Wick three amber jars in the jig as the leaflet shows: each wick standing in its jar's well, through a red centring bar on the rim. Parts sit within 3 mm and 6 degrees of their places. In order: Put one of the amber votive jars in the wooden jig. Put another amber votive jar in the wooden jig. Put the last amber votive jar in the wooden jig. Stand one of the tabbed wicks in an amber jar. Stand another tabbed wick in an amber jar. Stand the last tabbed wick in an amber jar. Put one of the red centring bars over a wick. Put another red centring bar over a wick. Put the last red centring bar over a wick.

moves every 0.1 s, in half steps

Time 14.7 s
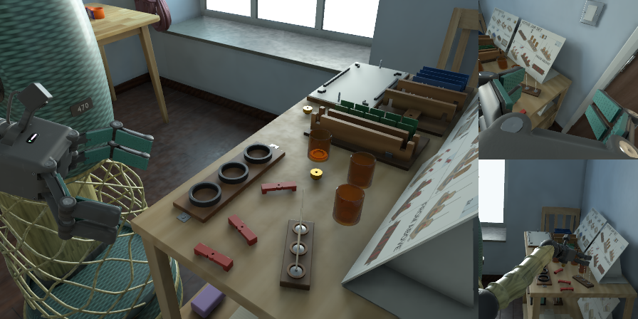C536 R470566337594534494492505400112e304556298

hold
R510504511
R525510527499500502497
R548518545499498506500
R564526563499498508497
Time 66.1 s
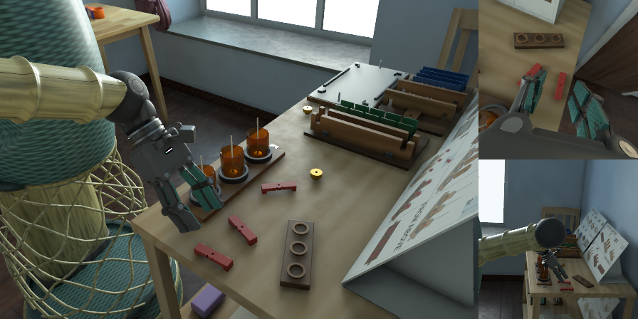C536 R481611372551579466445500417052e383514307

R501510483
R499504493
R501502498
R500500500
hold
hold
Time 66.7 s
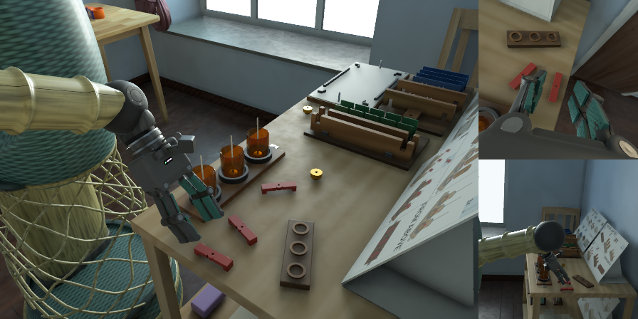C536 R481612370551579466444500417052e381516306

hold
R505516498500500500494
R511532494500500500486
R516542489
R516542489500500500497
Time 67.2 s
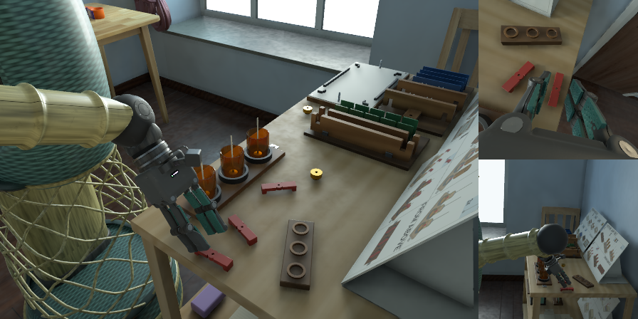C536 R483619368551579466444500417037e384519306

R510534493
R506522496
hold
hold
hold
R502500501500500500472
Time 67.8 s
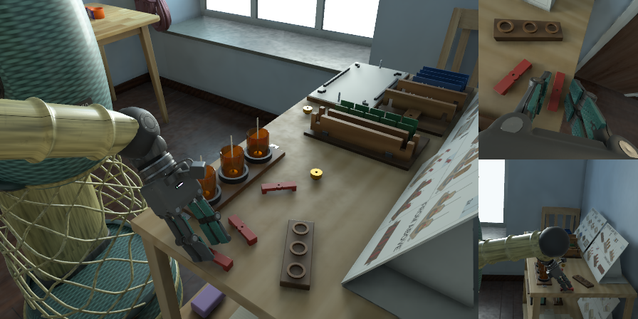C536 R484623367551579466444500417036e387522305

hold
R500500500
hold
hold
hold
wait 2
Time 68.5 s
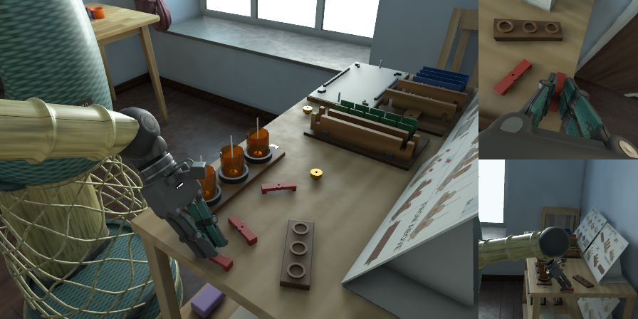C536 R484623367551579466444500417017e387522305

R501480503
R500460509
R494440532500502500500
R491428555
R489424574500504500500
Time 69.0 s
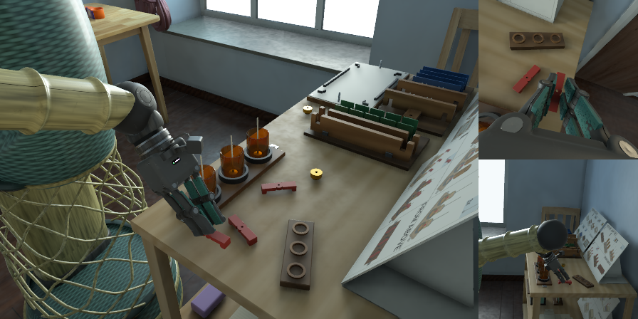C536 R483612373551579466444500417017e386514309

R487426584500506500500
R485430588499506502500e543442552
R485434592499504502500
R485442594500504500500
R486452590500504500500
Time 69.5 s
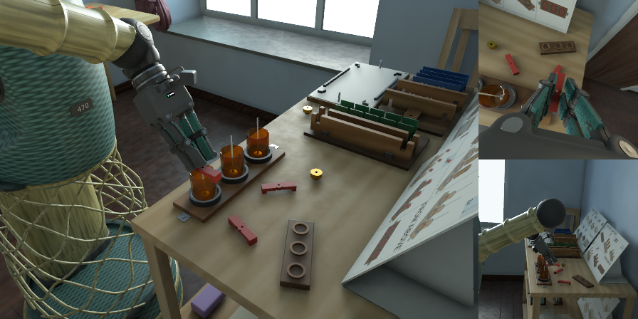C536 R479593396549579463440500420017e397498323

R490476572
R493500550
R496512524502502501500
R499512508
hold
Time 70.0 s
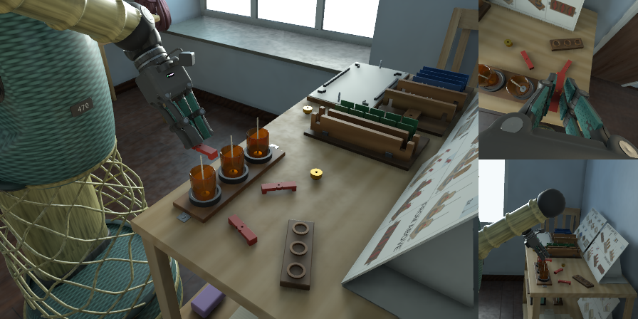C536 R477592408548579463439500421017e405493331

hold
hold
R500512500
R500524500
R500530500
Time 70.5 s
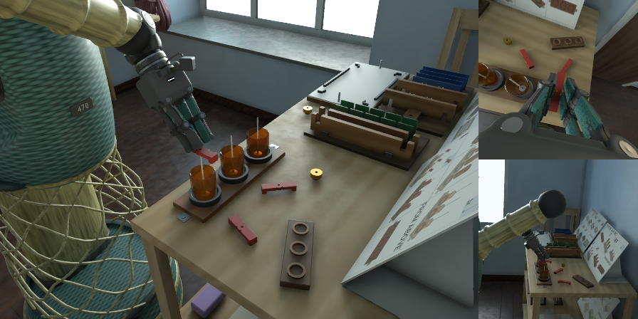C536 R477595408548579463439500421017e407494331

R500530500
R500528500
R500528500
R499528502
R499526502
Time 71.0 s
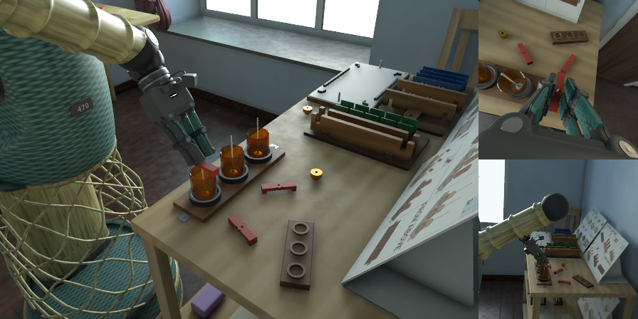C536 R478603408548579463439500421017e412498332

R499520502
R500512500
R498506499
hold
hold
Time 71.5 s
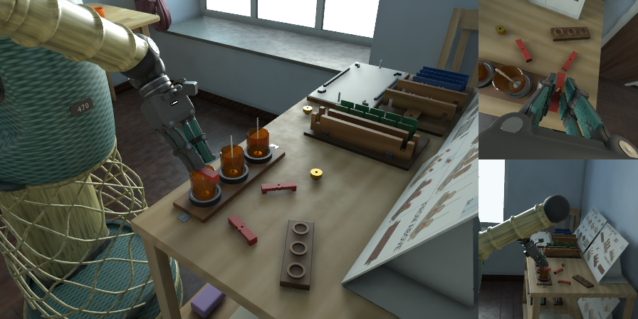C536 R477606408548579463439500421017e414500332

hold
R502500501500500500513
hold
hold
hold
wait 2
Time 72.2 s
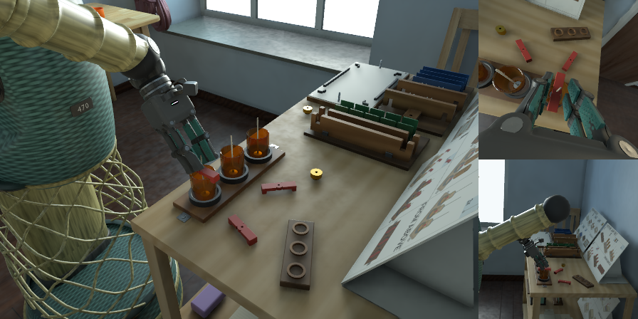C536 R478606408548579463439500421030e414500332

R499478502
R502458501500498500500
R518444504500494500500e472480494
R539446506499488502504e478486495
R556466507499482502500
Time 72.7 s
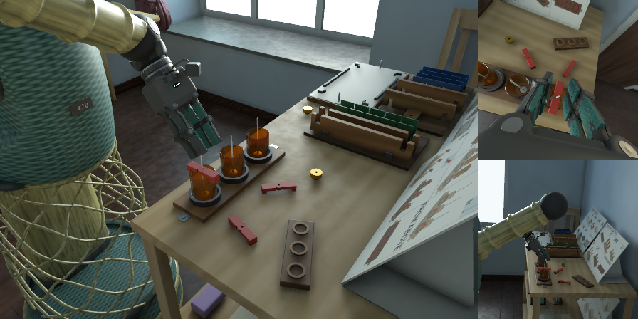C536 R481596408549579465443500418031e409496331

R563490511501476503508
R568506510501470503500
R568514508501466503504
R566520509501464503500
R563522511502462501504
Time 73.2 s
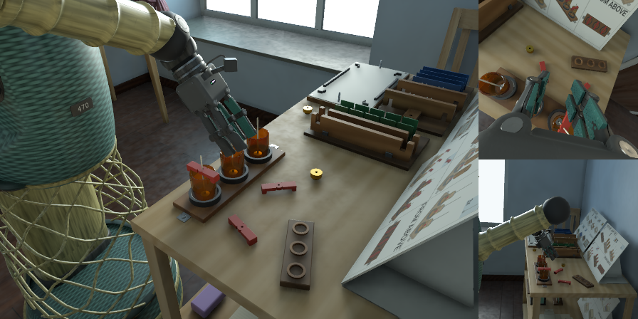C536 R499597411554582479467498406042e411501329

R561524510504462502500
R561528510503464503505
R563534511501464503500
R562540512501464503500
R553546508502470501500
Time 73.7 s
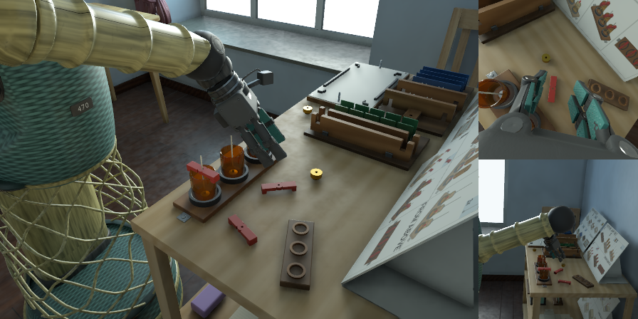C536 R516605414555584499500499400051e417511326

R541546507502476501500
R524534504502486501500
R512520503500492500500e508522492
R504510502
hold
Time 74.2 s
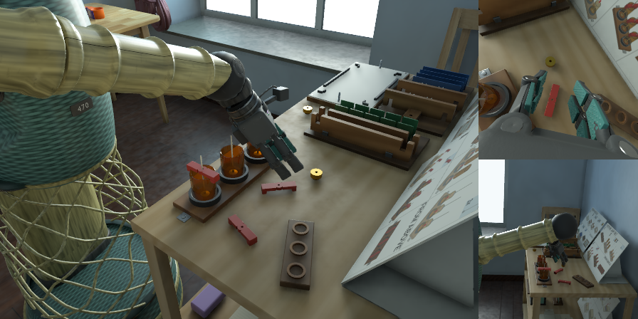C536 R522612414554584506512499401051e421518325

hold
R499500502
hold
hold
R505516502500500500495
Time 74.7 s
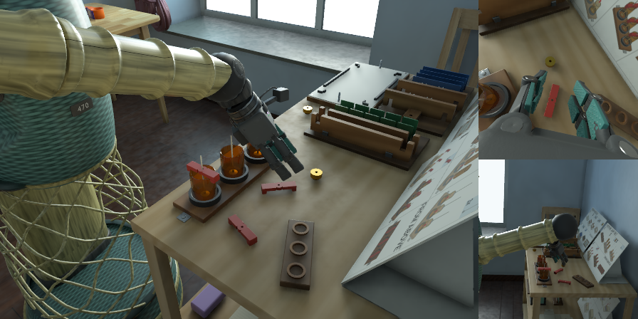C536 R522613415554584506512499401051e421518325

R511532505500500500487
R515542505
R516542503500500500497
R511532500
R506520501
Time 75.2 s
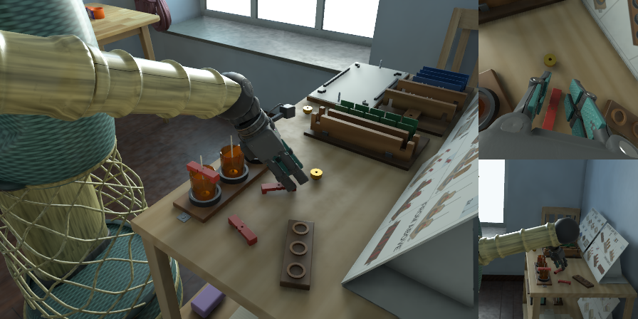C536 R526623415554584506512500401036e427524326

R504510502
hold
hold
R500498500500500500472
hold
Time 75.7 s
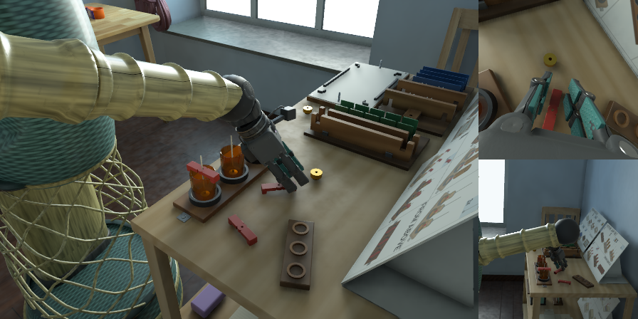C536 R526623415554584506512500401024e427525327

hold
hold
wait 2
R499484502
R499466502500504500500
R498446505500512500500
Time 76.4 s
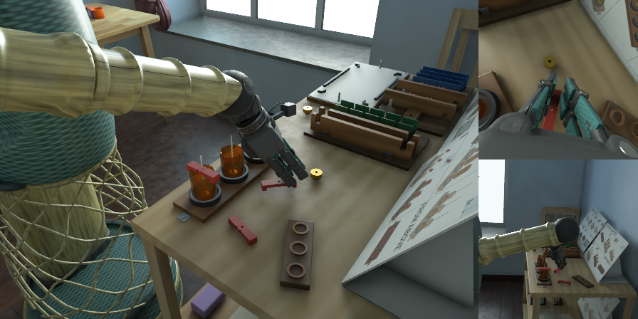C536 R526620415554584506511500401017e426522327

R495432511500522500500
R493430516500530500500
R489436524500534500500
R486444527499536502500
R485450533499534502500
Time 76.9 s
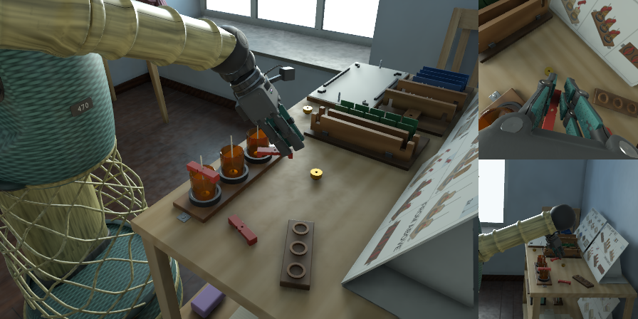C536 R524603420554584492484500401017e427509335

R484456537497534501500
R481460538498536499500
R481462544500536500500
R477466547499534502500
R475470550499532502500
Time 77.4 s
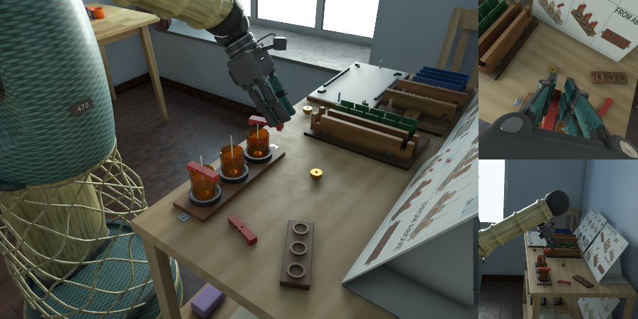C536 R518592431548584475454500411017e433498351

R477478551500530500500
R482496540500522500500
R489514526500514500500
R495520511500508500500
R498514504
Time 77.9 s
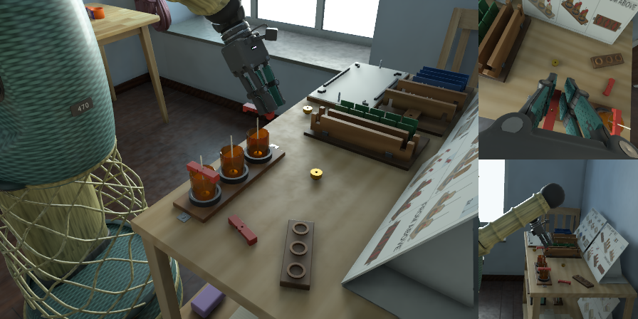C536 R514592439543584466438500421017e438494363

hold
hold
hold
R498512499e506512496
R498524499
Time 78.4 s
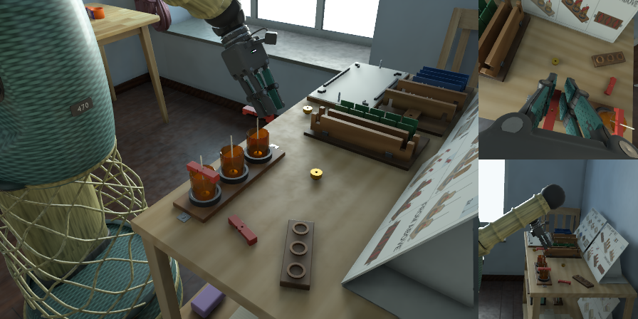C536 R514594440542584466438500421017e439495362

R499530497500502500500
R500528500
R499528502
R500530500
R500528500
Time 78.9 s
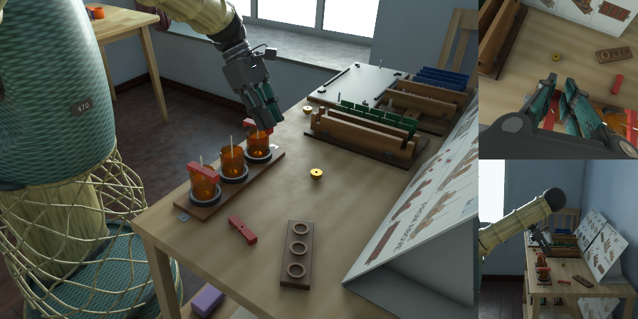C536 R514602439542584466438500422017e442499363

R500526500
R500520500
R500512500
hold
R500502500
R500502500
hold
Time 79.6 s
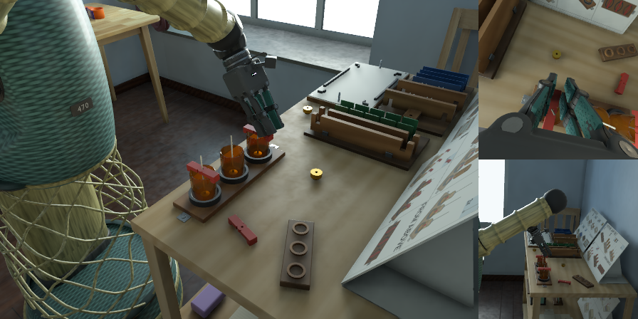C536 R514606439542584466438500422017e444501363

R500502500500500500513
hold
hold
hold
hold
hold
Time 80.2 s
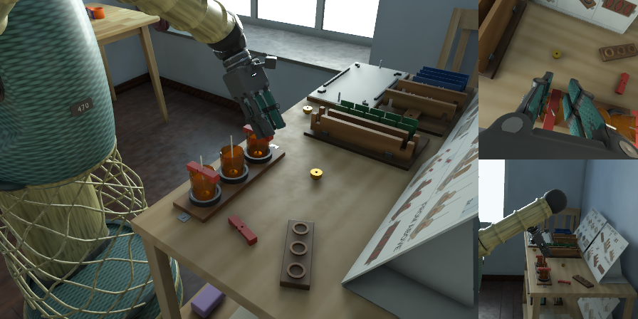C536 R514606439542584466438500422030e444501363

R499478502
R498460495
R491458465500502500500
R482472433498504499506
R476492411498510499500
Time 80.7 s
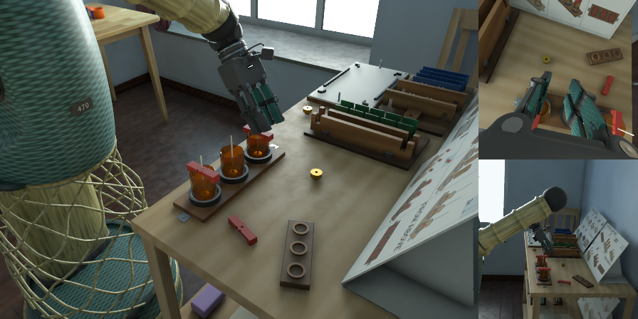C536 R511599430542584464436500423036e437497358

R475506404496514498506
R476514402497516497500
R474520401495518496506e460510443
R474524401495518496500
R476524402495518496505
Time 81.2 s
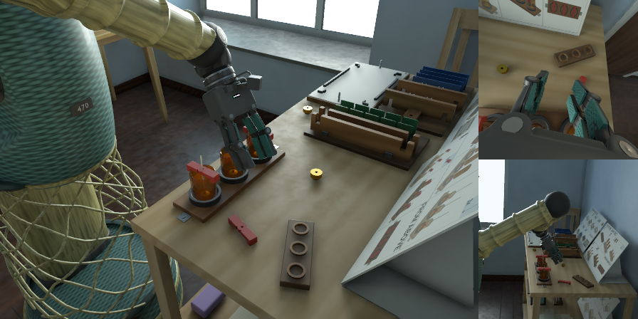C536 R505604403539581456425500434049e425499342

R477526404495518498500
R478528407495516498500
R484530423496512498500
R489528441498508499500
R496520465498504499500
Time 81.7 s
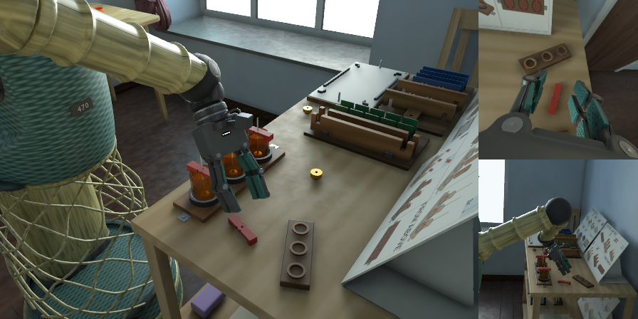C536 R500611382535579450418500443051e417502332

R498514484498502499500
R500508496
hold
hold
hold
R504516495500502500495
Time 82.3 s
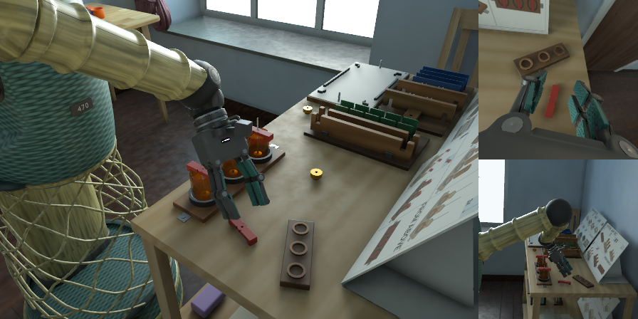C536 R500612381535579449418500443051e417504331

R508532488500502500487
R511544485
R511542485500500500497
R508532488
R505520493
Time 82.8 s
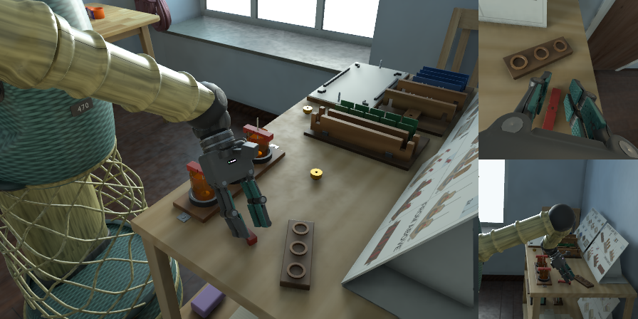C536 R503622377534579449417500444036e420510329

R502510496
hold
hold
R499498502500500500472
hold
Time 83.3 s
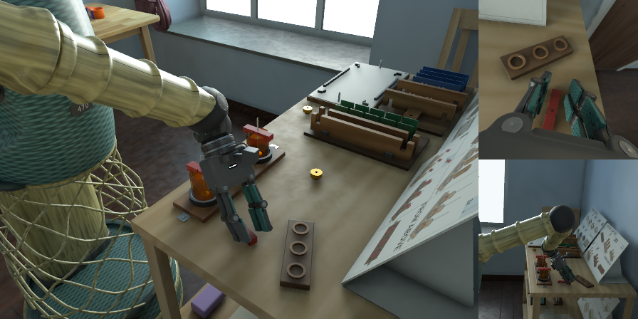C536 R503623377534579449417500444035e421510329

hold
hold
hold
hold
R500484500
R501466503
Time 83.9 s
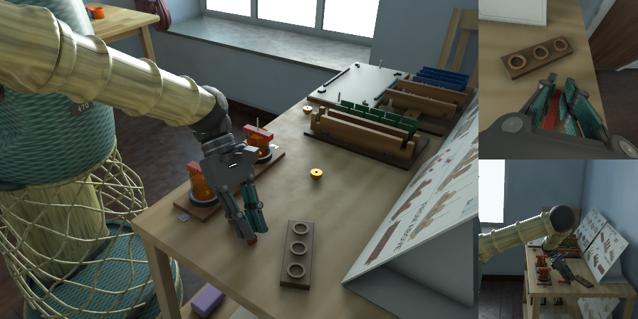C536 R503622377534579449417500444017e420510329

R500440509500496500500
R499422517500492500500
R497414536500488500500
R495416555500484500500
R495430575500482500500
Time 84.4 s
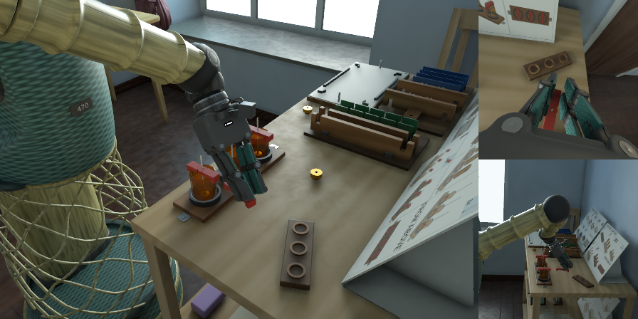C536 R502603384539579452423500437017e413498332

R494444587500482500500e506468531
R493460595499482502500
R493472600499482502500
R491480599500484500500
R492486593502486501500
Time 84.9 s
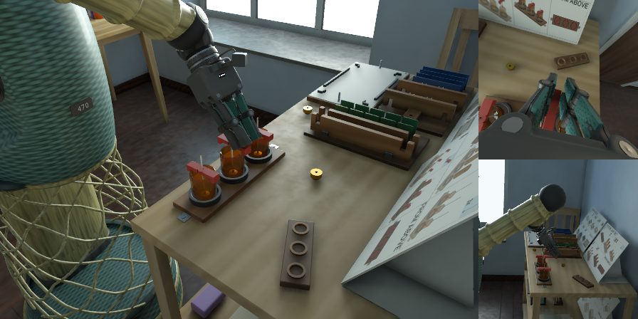C536 R500592410546578458434499425017e418490343

R495494570502490501500
R497500547500494500500
R498504525
R500506511
R501504503502498501500
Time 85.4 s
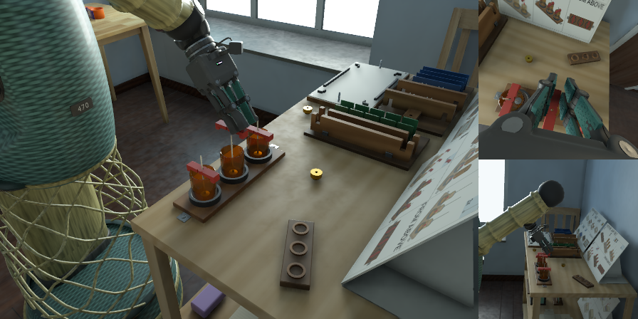C536 R499592421548579461438499422017e423488350

hold
hold
R498512499
R498524499
R498530499
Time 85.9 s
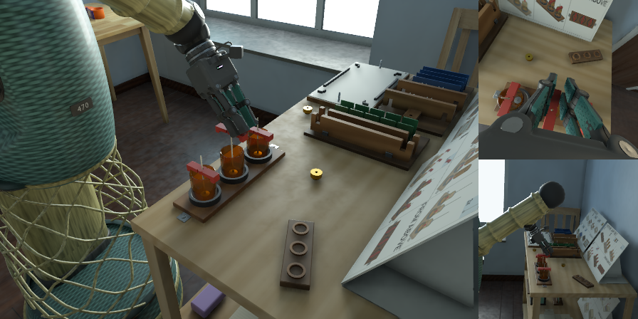C536 R499595421548579462438500421017e424490350

R499530502
R499528502
R500528500
R500528500
R499528502
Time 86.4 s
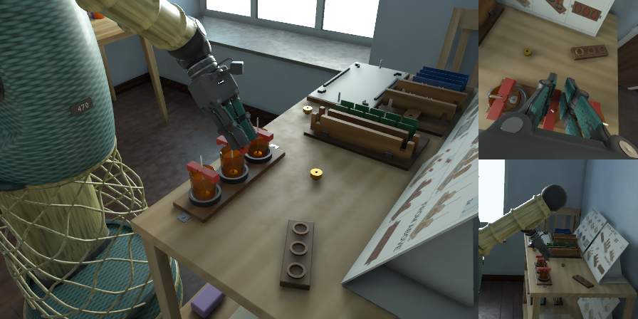C536 R499603421548579462438499421017e429494351

R497520501
R500512500
hold
R500502500
hold
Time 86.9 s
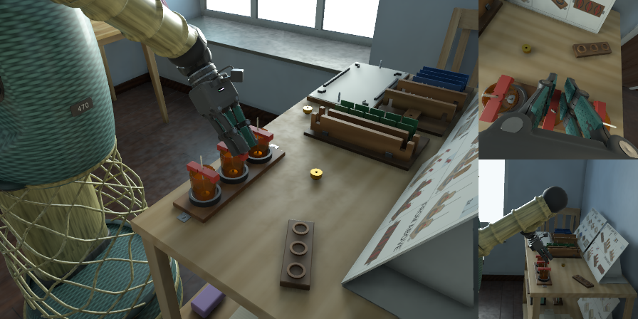C536 R499606421548579462438500421017e430495351

hold
R500500500500500500513
hold
hold
hold
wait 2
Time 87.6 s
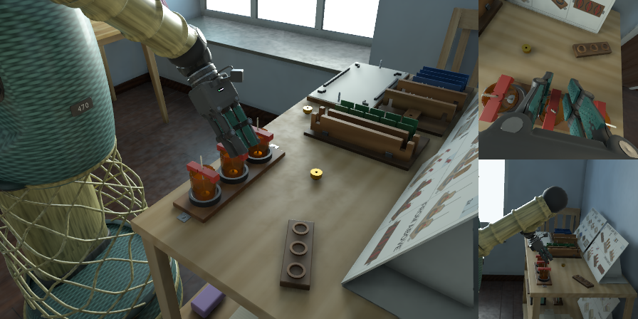C536 R499606421548579462438500421030e430495351

R500480500
R497456501500500500518
R491428500
R482412501500500500540e448460488
R470406500500500500536e440458487
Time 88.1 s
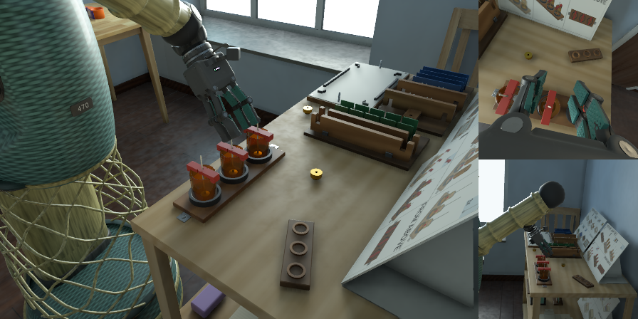C536 R497592421548579462438500421061e422488349

R459412499500502500540e436458487
R458426501500502500525
R462442501500500500515
R476464500
R487482501
